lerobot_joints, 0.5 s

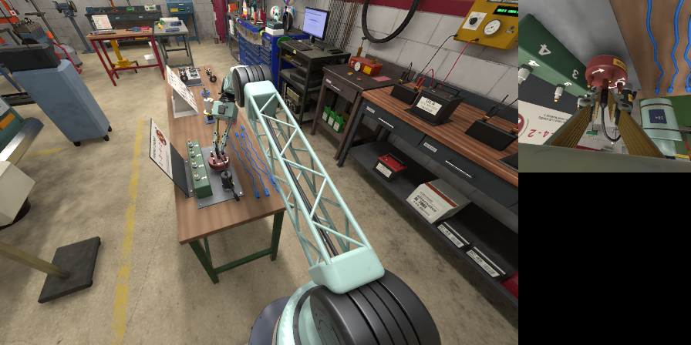R joints 3 73 44 24 106 30, 893 91 937, -62 43 -65, -57 -82 1, 17. Torso joints 154. Camera 55 181 1585, 65 -25 -72, -36 -93 0
{"j1.pos": 2.9, "j2.pos": 73.0, "j3.pos": 43.6, "j4.pos": 24.5, "j5.pos": 106.3, "j6.pos": 30.0, "grip.pos": 10, "t1.pos": 154.4}

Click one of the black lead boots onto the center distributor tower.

{"j1.pos": 2.8, "j2.pos": 74.3, "j3.pos": 43.5, "j4.pos": 24.3, "j5.pos": 104.9, "j6.pos": 29.5, "grip.pos": 0, "t1.pos": 154.0}
